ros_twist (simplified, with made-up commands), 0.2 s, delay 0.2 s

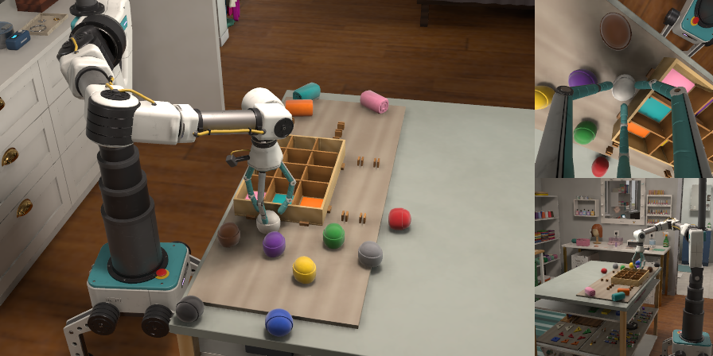R 479 -335 67, 0 0 -100, 12 99 0, 49, tips 0 -31 199, 27 15 200, -27 16 200. Base. Camera 668 -1788 1158, -11 82 -56, 99 10 -4

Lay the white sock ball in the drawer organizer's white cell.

twist: {linear: {x: 0.000, y: 0.000, z: 0.000}, angular: {x: 0.00, y: 0.00, z: 0.00}}
gripper: {position: 0.049}
thumb: {thumb_x: 0.000, thumb_y: 0.000, thumb_z: 0.000}
index: {index_x: 0.000, index_y: 0.000, index_z: 0.000}
middle: {middle_x: 0.000, middle_y: 0.000, middle_z: 0.000}
cmd_vel: {linear: {x: 0.000, y: 0.000}, angular: {z: 0.00}}
